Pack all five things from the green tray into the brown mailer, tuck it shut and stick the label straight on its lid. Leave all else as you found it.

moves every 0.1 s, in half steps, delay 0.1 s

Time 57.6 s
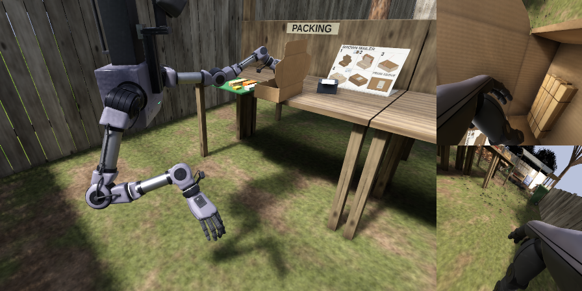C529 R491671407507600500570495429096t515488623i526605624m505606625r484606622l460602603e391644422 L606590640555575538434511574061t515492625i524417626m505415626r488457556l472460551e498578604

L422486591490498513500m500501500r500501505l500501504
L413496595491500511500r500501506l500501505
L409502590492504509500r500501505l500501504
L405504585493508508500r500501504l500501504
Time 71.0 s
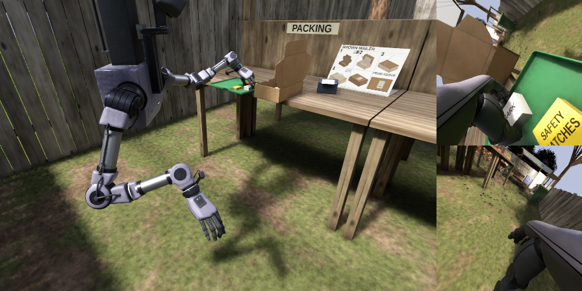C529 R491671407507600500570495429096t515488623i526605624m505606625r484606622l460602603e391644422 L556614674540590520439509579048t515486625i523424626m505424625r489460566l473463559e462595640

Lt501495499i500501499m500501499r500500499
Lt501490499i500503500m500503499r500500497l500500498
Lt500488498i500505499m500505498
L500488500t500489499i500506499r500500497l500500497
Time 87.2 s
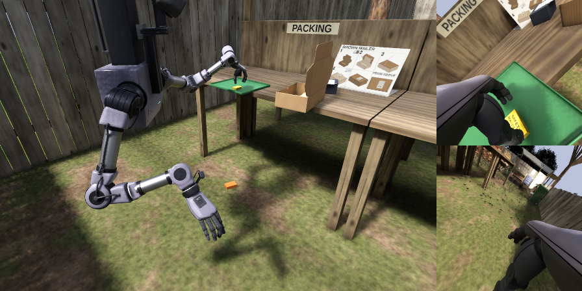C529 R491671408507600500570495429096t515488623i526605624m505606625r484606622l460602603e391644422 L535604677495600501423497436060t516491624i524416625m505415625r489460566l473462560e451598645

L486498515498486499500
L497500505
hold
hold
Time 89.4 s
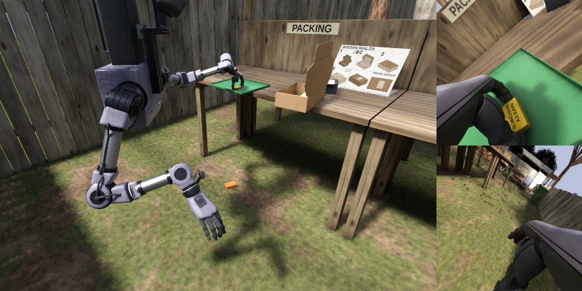C529 R491671408507600500570495429096t515488623i526605624m505606625r484606622l460602603e391644422 L534616680498600502427500431072t515498624i524412625m505409625r489460566l473462560e439594650

Lt500497500i500500501m500502500
Lt500494500i500503500m500505500
Lt500494500
Lt500494500m500505500
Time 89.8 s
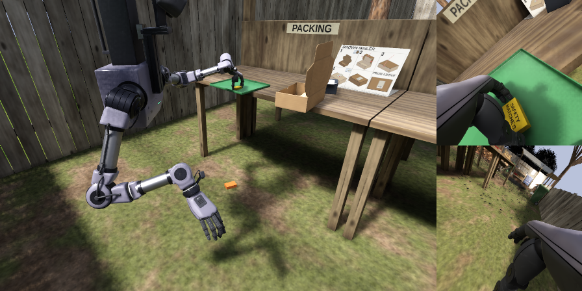C529 R492671408507600500570495429096t515488623i526605624m505606625r484606622l460602603e391644422 L534616680498600502427500431066t515494624i524414626m505412625r489460566l473462560e439594650

Lt500495500i500504500m500505500
Lt500495500i500505500m500505500
Lt500495500m500505500
Lm500505500
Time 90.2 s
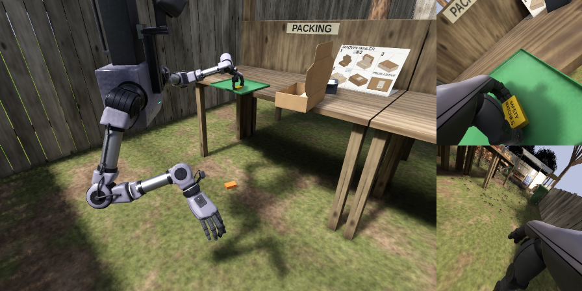C529 R492671408507600500570495429096t515488623i526605624m505606625r484606622l460602603e391644422 L534616680498600502427500431058t515489624i524415625m505416625r489460566l473462560e439594650

Lt500501500m500501500
Lt500501500i499506500
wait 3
Lt500499500i500502500
Lt500494500i500504500m500503500r500500499l500500499
Lt500490499i500506500m500505499r500500497l500500497
L492518493t500489499
L492494493i499508500m500506499r500500497l500500497
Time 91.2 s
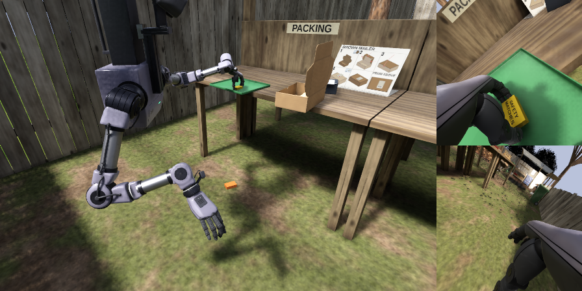C529 R492671408507600500570495429096t515488623i526605624m505606625r484606622l460602603e391644422 L534616680498600501427499431056t515486624i524414625m505417625r489460564l473462558e439595650

L499470490m500507500r500500497l500500498
L525454473496500500500r500500497l500500498
L554454453494498494500
L575476433494498494500t501490499r500499497l500499498
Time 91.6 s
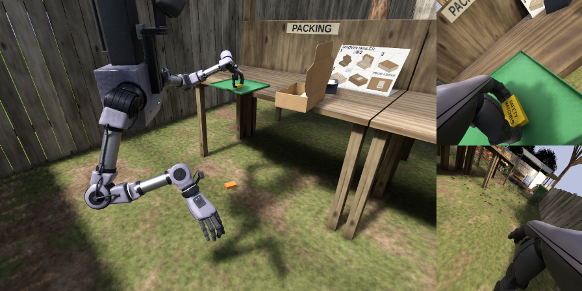C529 R491671407507600500570495429096t515488623i526605624m505606625r484606622l460602603e391644422 L537610676498600498428497431054t515486624i524417625m505417625r489460561l473462555e453602642

L583498419496500500500
L588504411496500502500
L588500411497498505500i500504500m500506499r500499498l500499498
L589492413498498508500
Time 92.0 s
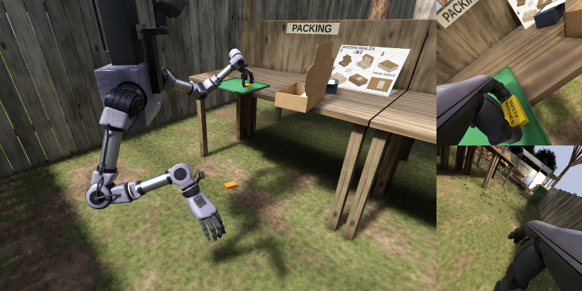C529 R491671407507600500570495429096t515488623i526605624m505606625r484606622l460602603e391644422 L554608658499600494428495431054t515486624i524417625m505418625r488459558l473461553e479607619

L587488412498498508500
L585484413500496507500r500499499l500499499
L581480411501494505500
L578476412503494502500
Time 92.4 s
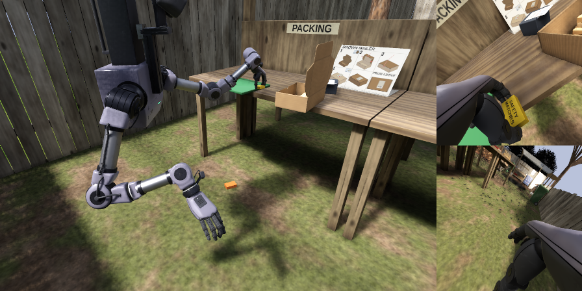C529 R491671407507600500570495429096t515488623i526605624m505606625r484606622l460602603e391644422 L572605639493599493430490429054t515486624i524417625m505417625r488458556l472460551e497596597

L577472413504494500500
L575468410505494499500
L566466413508494495500
L550470428508496495500
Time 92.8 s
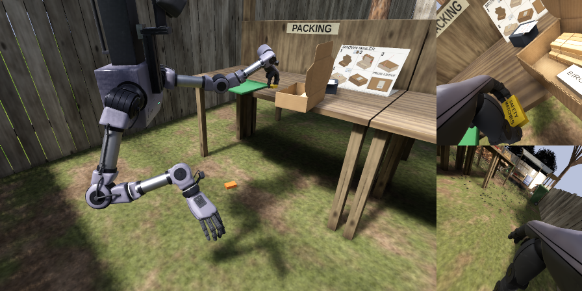C529 R491671407507600500570495429096t515488623i526605624m505606625r484606622l460602603e391644422 L588598620493600496434492426054t515486624i524417625m505417625r488457556l472460551e505579580

L533476448507498497500
L516486473
L505496491501500498500
hold
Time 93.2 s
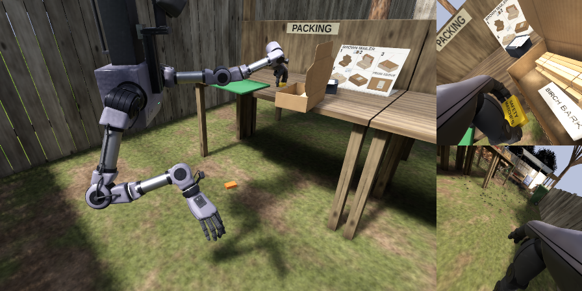C529 R491671407507600500570495429096t515488623i526605624m505606625r484606622l460602603e391644422 L594594610495600500435496424054t515486624i524417625m505417625r488457556l472460551e506572575

hold
hold
hold
B503497500
L500500500 B512488501
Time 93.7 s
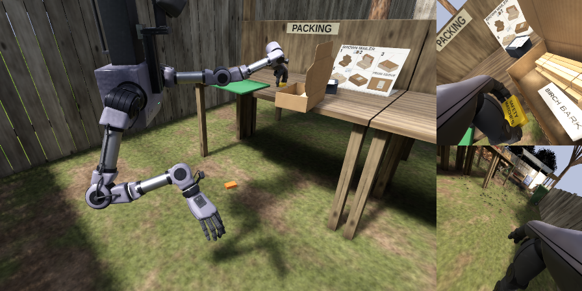C529 R491671407507600500570495429096t515488623i526605624m505606625r484606622l460602603e391644421 L594594610495600499435496424054t515486624i524417625m505417625r488457556l472460551e506573575

B523477501
B532468501
B536464502
B534466502
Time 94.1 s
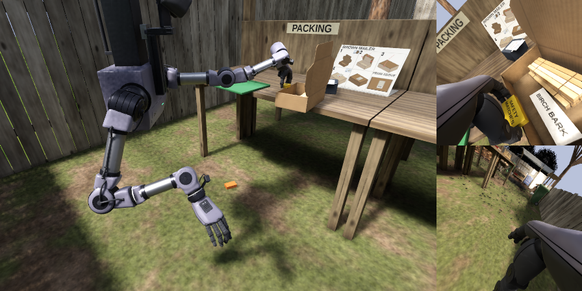C529 R501671397507600500570495429096t515488623i526605624m505606625r484606622l460602603e403644409 L604594600495600499435496424054t515486624i524417625m505417625r488457556l472460551e517573562

B527474502
B515485501
hold
hold
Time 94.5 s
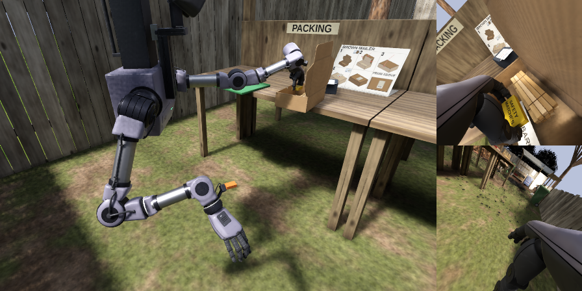C529 R512670386507600500570495429096t515488623i526605624m505606625r484606622l460602603e410644400 L614594590495600499435496424054t515486624i524417625m505417625r488457556l472460551e524573555

hold
hold
hold
hold
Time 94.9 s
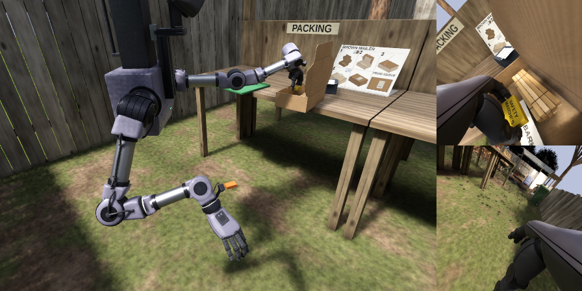C529 R511671387507600500570495429096t515488623i526605624m505606625r484606622l460602603e410644401 L612594591495600499435496424054t515486624i524417625m505417625r488457556l472460551e524573555

hold
hold
hold
hold
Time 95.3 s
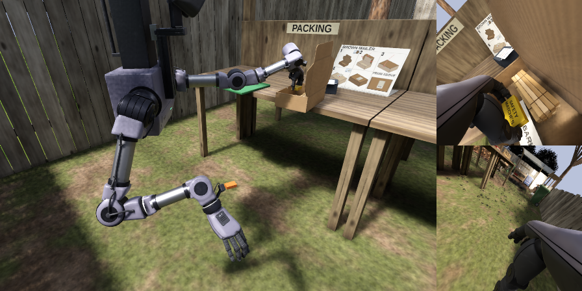C529 R511671387507600500570495429096t515488623i526605624m505606625r484606622l460602603e410644401 L612594591495600499435496424054t515486624i524417625m505417625r488457556l472460551e524573555

L498514496501500494500
L494528494502498489500
L494540494
L499536497
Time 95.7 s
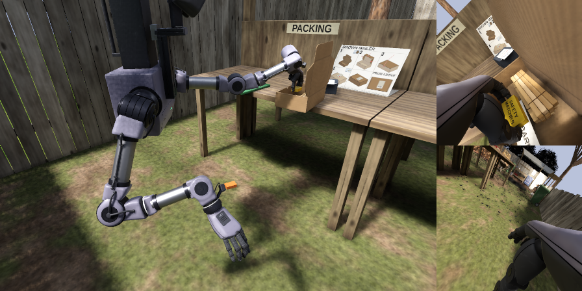C529 R511671387507600500570495429096t515488623i526605624m505606625r484606622l460602603e410644401 L612598590500600500436500423054t515486624i524417625m505417625r488457556l472460551e523583555

L503520499
L502506501
hold
hold
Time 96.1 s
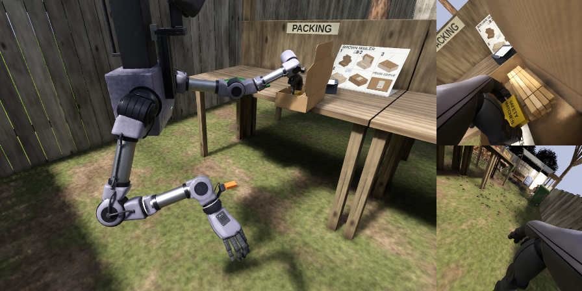C529 R511671387507600500570495429096t515488623i526605624m505606625r484606622l460602603e410644401 L612602590500600500436500423054t515486624i524417625m505417625r488457556l472460551e523585555

hold
hold
L500474500
L500448500
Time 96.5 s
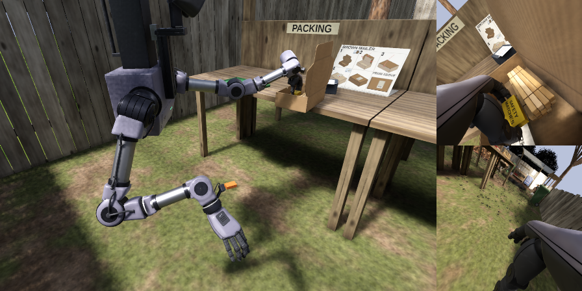C529 R511671387507600500570495429096t515488623i526605624m505606625r484606622l460602603e410644401 L612602590500600500436500423054t515486624i524417625m505417625r488457556l472460551e523584555

L502424501
L502422508
L501432540502500497500
L500456577506500494500
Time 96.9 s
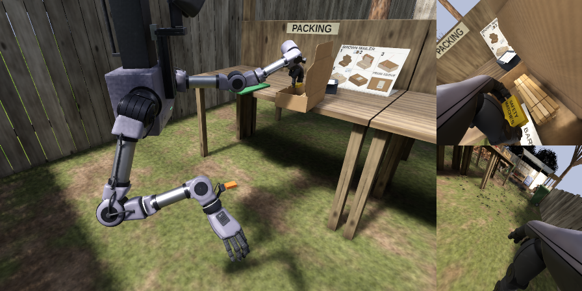C529 R511671387507600500570495429096t515488623i526605624m505606625r484606622l460602603e410644401 L612586591500600500436500423054t515486624i524417625m505418625r488457556l472460551e524570556

L499484602509502494500
L498508611509502494500
L493520612509500494500
L490520609510498492500
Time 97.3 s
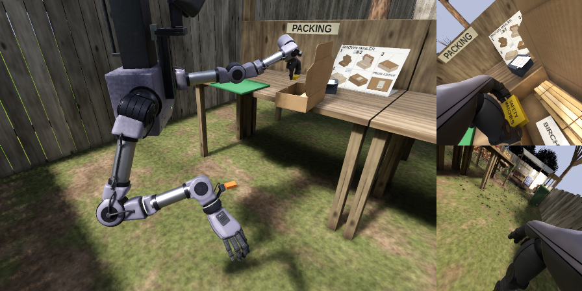C529 R511671387507600500570495429096t515488623i526605624m505606625r484606622l460602603e410644401 L612584614505600506435507424054t515486624i524417625m505417625r488457556l472460551e522566567

L490516590509498494500
L492508563506500494500
L494502534
hold
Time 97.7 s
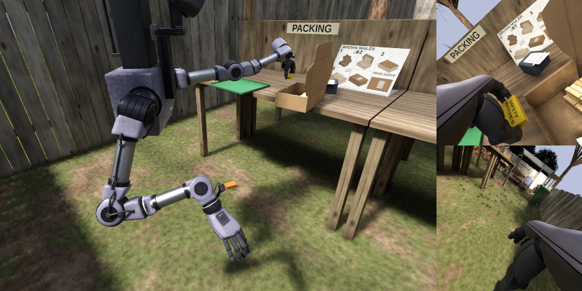C529 R511671387507600500570495429096t515488623i526605624m505606625r484606622l460602603e410644401 L611587631509599510436514424054t515486624i524417625m505417625r488457556l472460551e520566574

hold
hold
hold
hold
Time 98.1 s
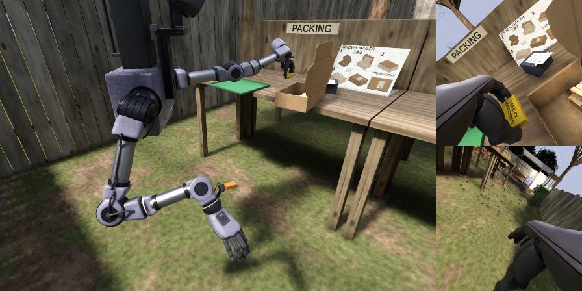C529 R511671387507600500570495429096t515488623i526605624m505606625r484606622l460602603e410644401 L610587631509599511436514424054t515486624i524417625m505417625r488457556l472460551e520567574

B503497500
B512489500
L504500498 B524478500
B533469501
B536465501
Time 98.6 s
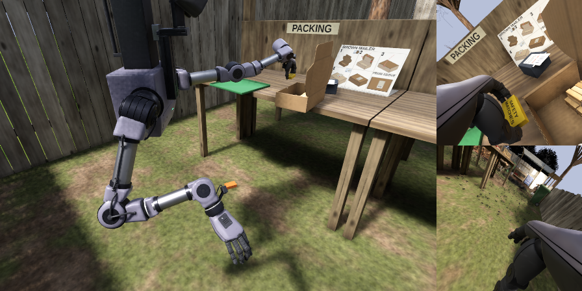C529 R516671382507600500570495429096t515488623i526605624m505606625r484606622l460602603e418644393 L616587626509599511436514424054t515486624i524417625m505417625r488457556l472460551e529566566

B535466501
B527474500
B516485500
hold
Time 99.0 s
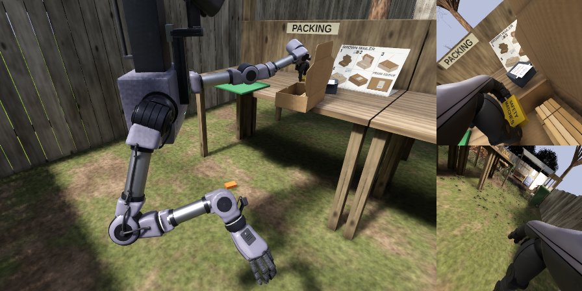C529 R531670366507600500571495429096t515488623i526605624m505606625r484606622l460602603e430644380 L630587611509599510436514424054t515486624i524417625m505417625r488457556l472460551e540566554

hold
hold
hold
hold
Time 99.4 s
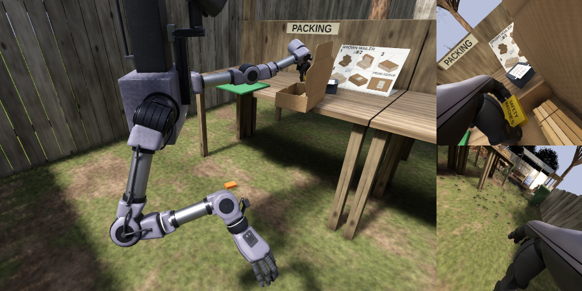C529 R530671368507600500571495429096t515488623i526605624m505606625r484606622l460602603e430644381 L629587612509599511436514424054t515486624i524417625m505417625r488457556l472460551e540566554

hold
hold
hold
hold
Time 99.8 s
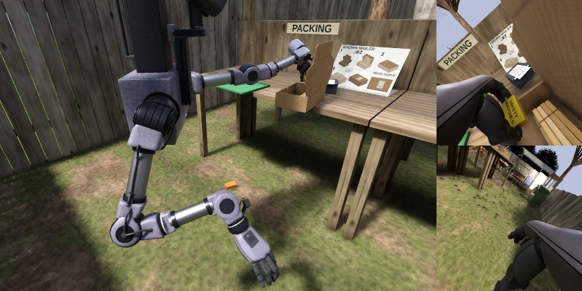C529 R530671367507600500571495429096t515488623i526605624m505606625r484606622l460602603e430644381 L630587612509599511436514424054t515486624i524417625m505417625r488457556l472460551e540566554

hold
L500526500
L500556500
L498578499
